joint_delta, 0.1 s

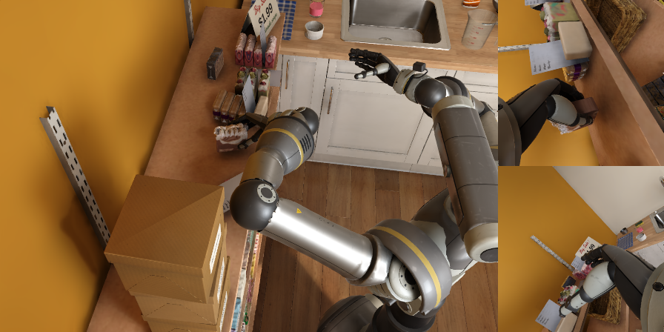R joints 60 47 -33 139 25 -75 141, 497 -111 177, 61 79 -1, 79 -61 -1, 81, tips 13 -10 103, 18 89 104, 3 90 105, -11 90 102, -24 88 86. L joints -51 140 60 116 55 -85 39, 554 223 46, 24 74 -63, -95 31 0, 21, tips 13 -26 107, 20 -59 105, 3 -61 104, -10 -78 102, -23 -78 91. Torso joints 393. Camera -133 701 971, 51 -37 -78, -60 -80 0

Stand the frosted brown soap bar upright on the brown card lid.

R502499500500501498500500 L532499526477547470464485t500479494i499511497m501509496r500500500l499498499
